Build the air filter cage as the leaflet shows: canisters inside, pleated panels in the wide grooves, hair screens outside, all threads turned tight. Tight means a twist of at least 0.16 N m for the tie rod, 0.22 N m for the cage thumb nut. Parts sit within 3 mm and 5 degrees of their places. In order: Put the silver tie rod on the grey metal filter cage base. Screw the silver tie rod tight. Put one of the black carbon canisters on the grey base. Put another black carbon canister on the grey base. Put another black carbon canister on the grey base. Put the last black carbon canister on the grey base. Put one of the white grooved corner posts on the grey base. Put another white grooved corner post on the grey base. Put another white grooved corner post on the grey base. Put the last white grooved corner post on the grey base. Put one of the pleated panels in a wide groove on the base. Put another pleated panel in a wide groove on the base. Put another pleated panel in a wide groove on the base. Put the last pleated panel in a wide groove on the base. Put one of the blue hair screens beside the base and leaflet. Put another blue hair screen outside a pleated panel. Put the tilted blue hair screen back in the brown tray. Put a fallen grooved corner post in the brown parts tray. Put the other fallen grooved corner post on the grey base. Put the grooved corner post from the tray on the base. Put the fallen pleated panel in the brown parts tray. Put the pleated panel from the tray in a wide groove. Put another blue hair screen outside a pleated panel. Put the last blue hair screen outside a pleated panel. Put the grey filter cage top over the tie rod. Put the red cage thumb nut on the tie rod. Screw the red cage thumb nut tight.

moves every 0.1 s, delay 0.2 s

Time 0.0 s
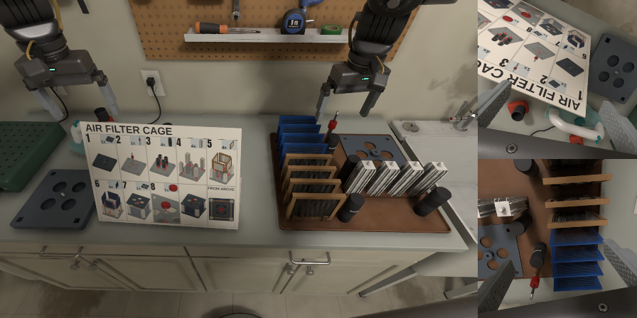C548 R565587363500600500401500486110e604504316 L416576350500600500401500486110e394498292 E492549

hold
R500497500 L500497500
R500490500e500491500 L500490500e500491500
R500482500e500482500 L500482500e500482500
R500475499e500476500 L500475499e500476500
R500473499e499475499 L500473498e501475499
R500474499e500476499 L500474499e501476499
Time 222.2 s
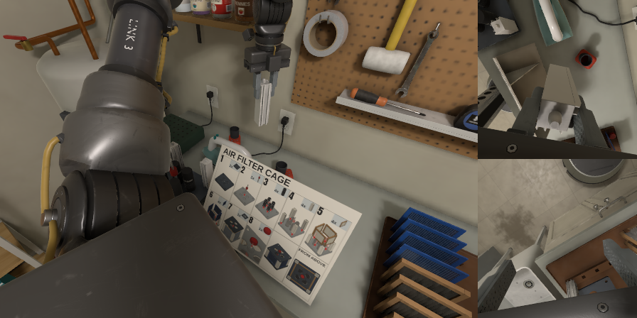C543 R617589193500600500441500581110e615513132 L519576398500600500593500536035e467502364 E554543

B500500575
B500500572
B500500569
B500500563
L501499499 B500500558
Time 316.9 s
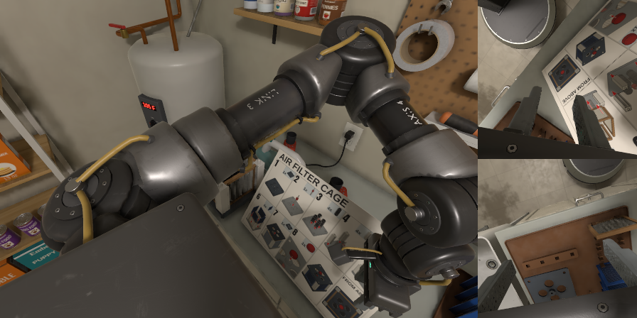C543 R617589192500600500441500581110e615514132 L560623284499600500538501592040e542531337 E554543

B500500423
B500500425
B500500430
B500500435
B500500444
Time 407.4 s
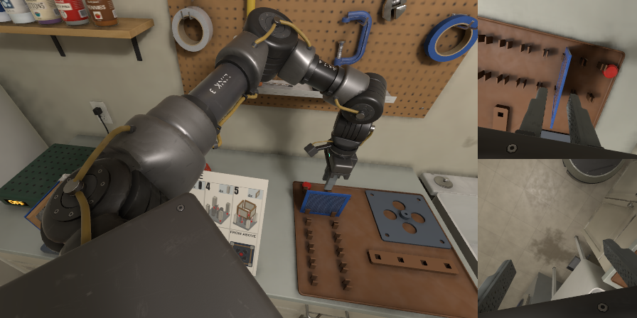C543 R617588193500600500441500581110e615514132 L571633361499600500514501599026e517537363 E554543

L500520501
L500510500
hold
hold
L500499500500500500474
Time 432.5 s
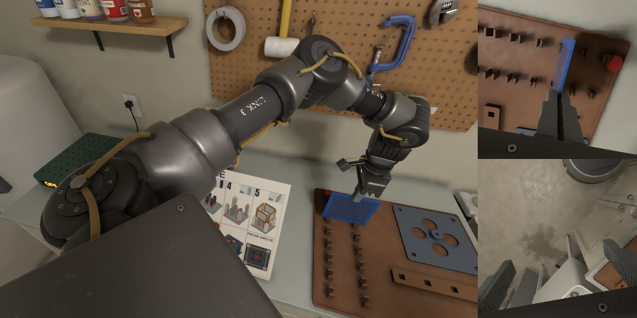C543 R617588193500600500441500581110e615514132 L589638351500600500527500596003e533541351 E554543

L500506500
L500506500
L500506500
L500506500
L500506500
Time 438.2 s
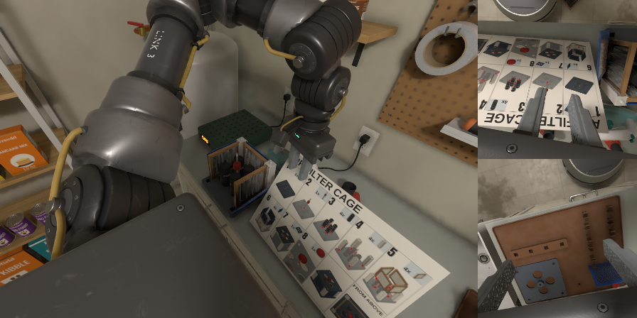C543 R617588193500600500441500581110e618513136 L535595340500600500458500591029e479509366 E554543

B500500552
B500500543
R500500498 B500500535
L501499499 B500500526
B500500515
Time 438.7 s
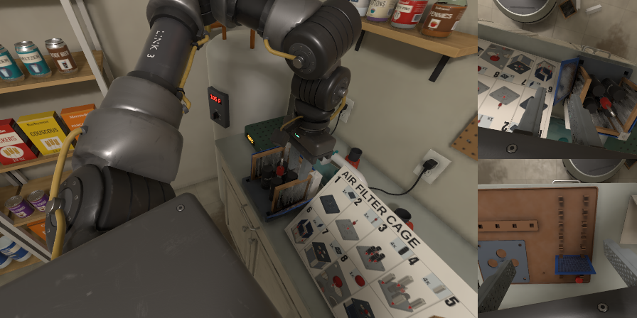C543 R617588193500600500441500581110e616513134 L535595340500600500458500591029e481509366 E554543

R500500498 L501500499
L501500499
hold
hold
hold
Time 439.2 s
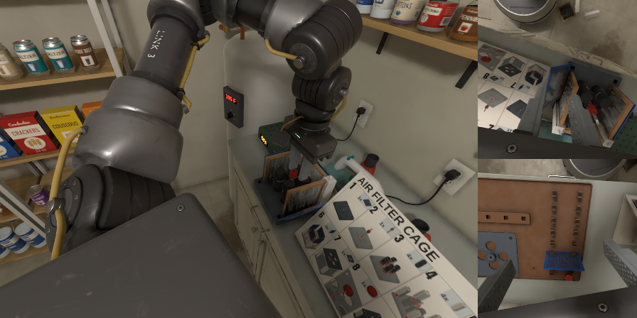C543 R617588193500600500441500581110e615514132 L536595340500600500458500591029e483509367 E554543

hold
L504510500502500501500
L509521500504501502500
L513530500507501503500
L515533501509501503500
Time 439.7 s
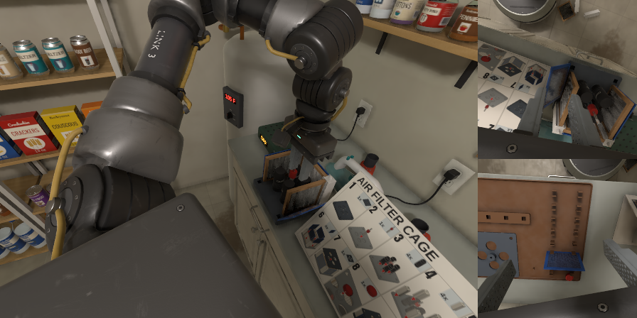C543 R617588193500600500441500581110e616514132 L537598340500600502458498591029e488510366 E554543

L516534501511501504500
L515534501511501504500
L514535501511501504500e549516482
L514534501510501503500
L514534500508501503500
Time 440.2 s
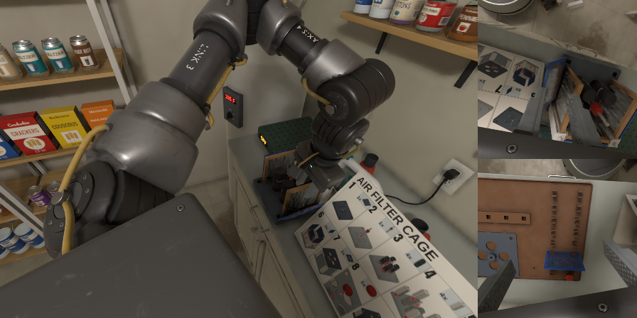C543 R617588193500600500441500581110e615514132 L544615340493598518461480590029e511518360 E554543

L514534500506501502500
L510533502
L505530504
L500527506
L497525507
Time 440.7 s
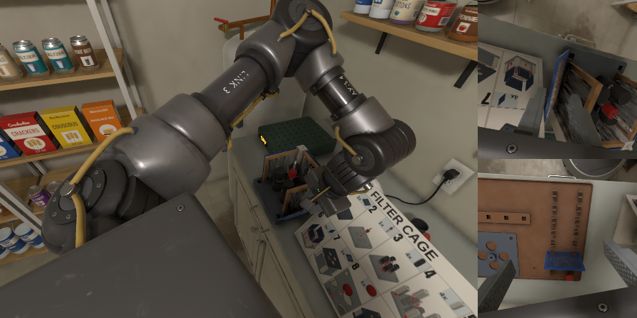C543 R617588193500600500441500581110e615514132 L550632341489595529463469588029e525531356 E554543

L497521507
L498517505e501511502
L499513504
L499510503
L499505501
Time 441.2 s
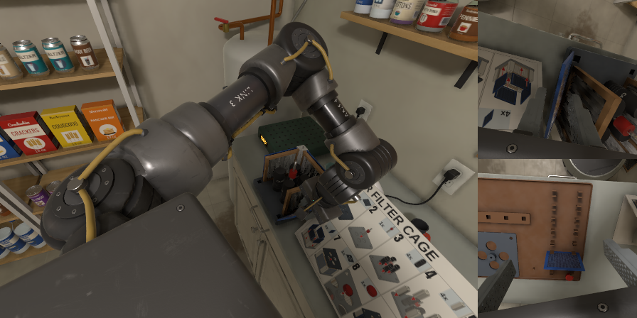C543 R617589193500600500441500581110e615514132 L550644344489595528463470588029e526539357 E554543

hold
L499500500
hold
hold
L499498503500500500471
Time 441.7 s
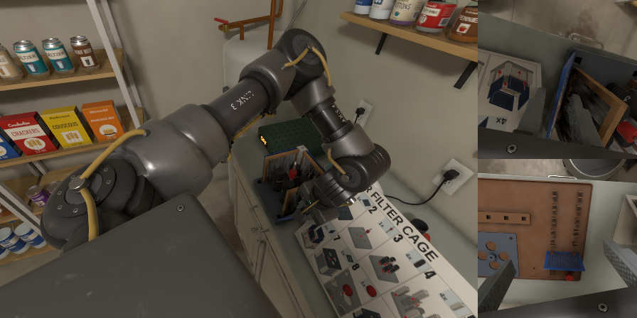C543 R617589193500600500441500581110e615514132 L549646344489595529463470588029e526540358 E554543

L498496506
L496495508
L496495509
L496495509
L497496507
hold
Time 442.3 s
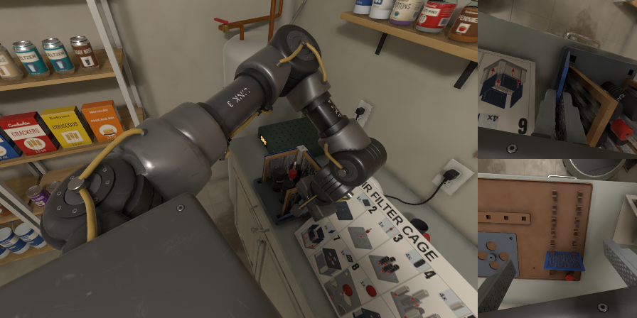C543 R617589193500600500441500581110e615514132 L548644348489595529463469588004e522538360 E554543

L500499502
hold
hold
hold
L499493498
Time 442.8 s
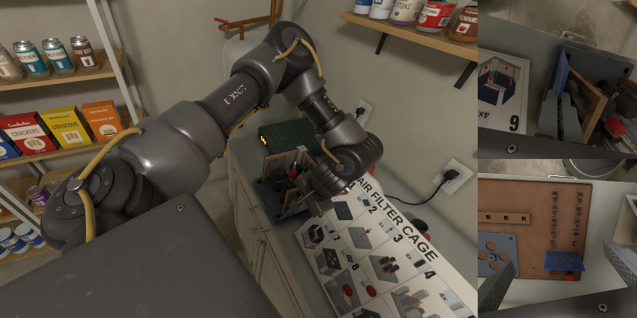C543 R617589193500600500441500581110e615514132 L547643349489595528463470588003e521538361 E554543

L498486496
L498481495
L498480494
L497480494
L496478496e495480497
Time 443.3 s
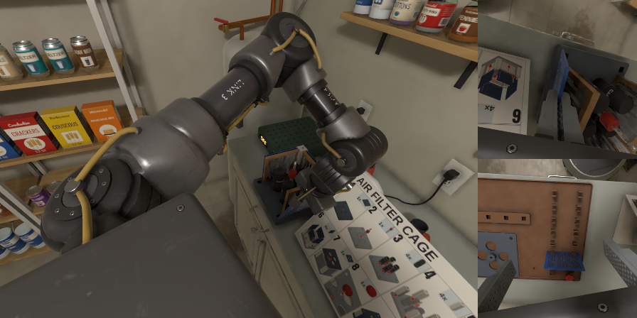C543 R617589193500600500441500581110e615514132 L547637347490595529463470588003e520533360 E554543

L494474496e492476497
L492468496
L490465496499501500500
L489464496497501500500
L490464495494503499500
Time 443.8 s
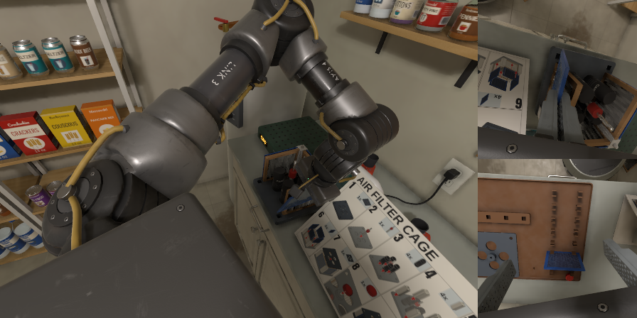C543 R617588193500600500441500581110e615514132 L543622345490595528463470588003e515520359 E554543

L493463495491505498500
L496463496489506497500e461478507
L498463497489506497500
L500463497489506497500
L501464497489506497500
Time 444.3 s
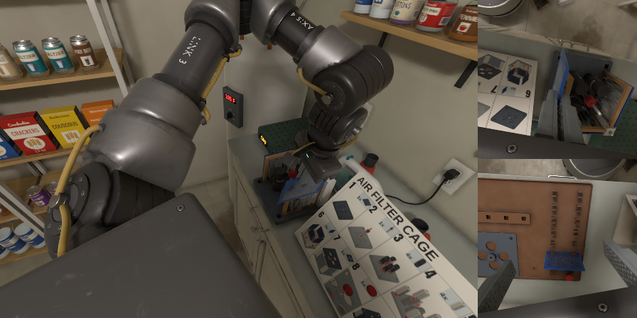C543 R617588193500600500441500581110e615514132 L540603343496599514470485594003e497509363 E554543

L501469498490505497500
L500476498493504498500
L501487499
L501496500499501500500
L501500500
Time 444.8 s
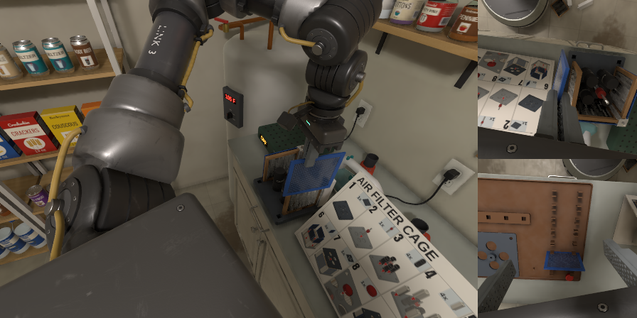C543 R617588193500600500441500581110e615514132 L541589342500600500477500597003e485505364 E554543

hold
hold
L499489500e497486492
L499477500e493475485
L501464499e492472482
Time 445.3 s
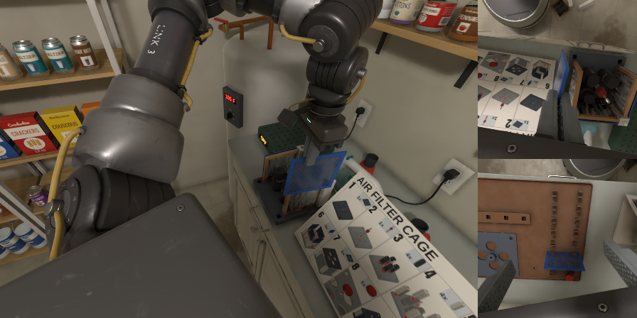C543 R617588193500600500441500581110e615514132 L541588342500600500478500597003e484503363 E554543

L505459497500502500500
L516465492500507500500
L530478488500511501500
L544490483500514501500
L553497480500516500500
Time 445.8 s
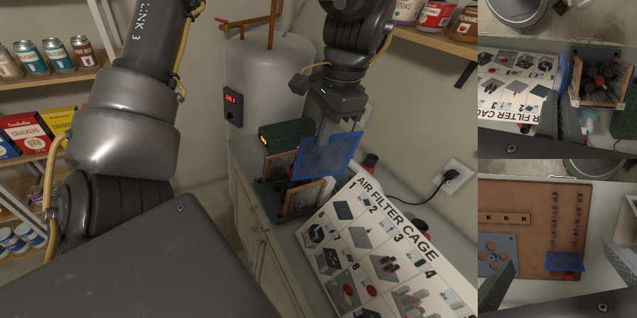C543 R617588193500600500441500581110e616514132 L547571339500600500486500599003e487492354 E554543

L556500477500517499500e550496471
L555500476501516499500
L555500476501516499500
L555500477500516499500
L556500478500516499500
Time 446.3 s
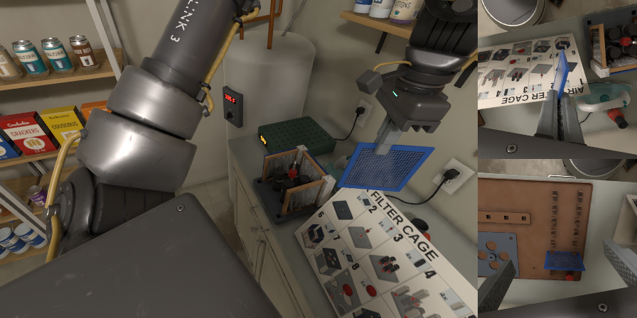C543 R617588193500600500441500581110e615514132 L574570328499600500514500599003e512491339 E554543

L556500478500517499500
L554501478500517499500
L548501480501516500500
L537500485501512499500
L525499490500509499500
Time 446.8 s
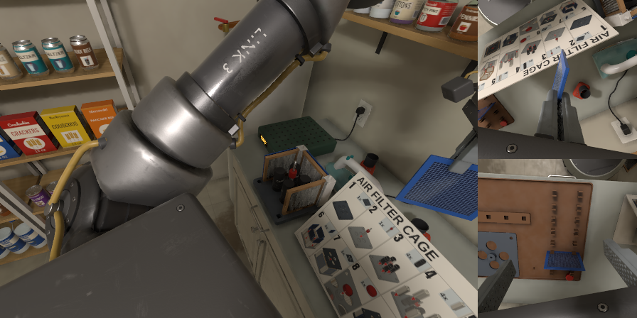C543 R617588193500600500441500581110e615514132 L601571317499600500542501591003e536497315 E554543

L511499496
L503499500
hold
hold
hold
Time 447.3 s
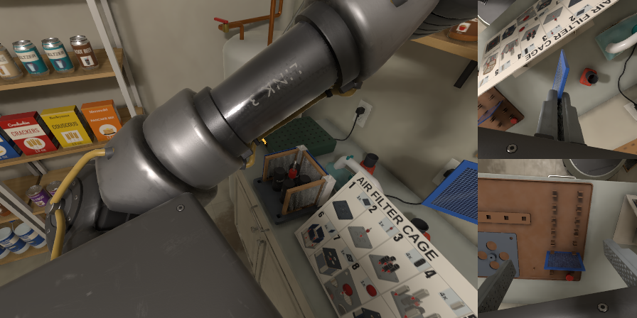C543 R617588193500600500441500581110e615514132 L608570314500600500549500587003e542500307 E554543

B500500498
B500500489
B500500477
R499500499 L500500499501501500500 B500500464
R500500497 B500500454
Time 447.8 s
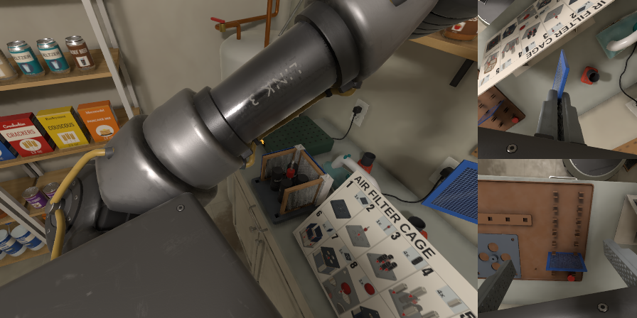C543 R617588193500600500441500581110e615514131 L608570314500600500549500587003e542500307 E554543

L501499496 B500500444
R500500497 B500500436
B500500430
B500500426
B500500423
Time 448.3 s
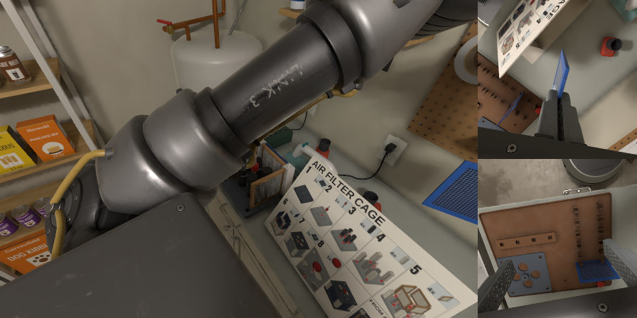C543 R617588192500600500441500581110e615514132 L608570314500600501550500587003e542500307 E554543

B500500423
L500500499 B500500424
B500500428
B500500435
B500500442
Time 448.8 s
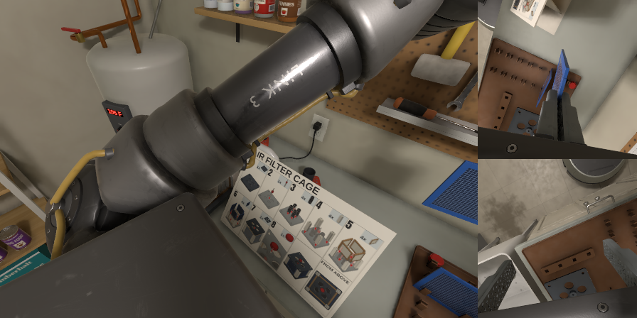C543 R617588192500600500441500581110e615514132 L609570314500600501550499587003e542500306 E554543

B500500450
L498499502 B500500461
B500500472
R500500502 L499500503 B500500483
R500500503
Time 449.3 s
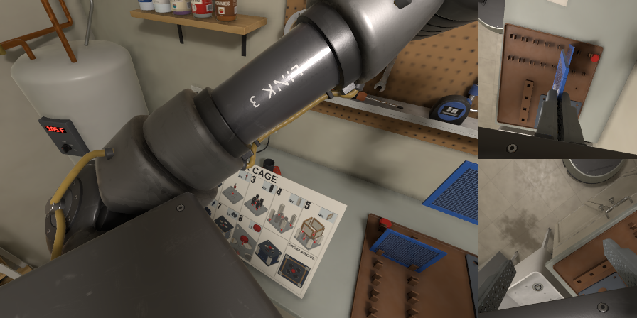C543 R617588192500600500441500581110e615514132 L608570314500600501550499587003e542500307 E554543

hold
L499500502
hold
hold
hold
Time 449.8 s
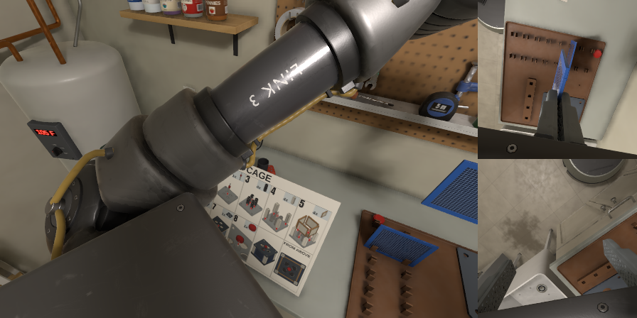C543 R617588193500600500441500581110e615514132 L608570314500600500550500587003e542500307 E554543

L499510500
L498523502
L497538504500499500500
L497548505499498500500
L497555505
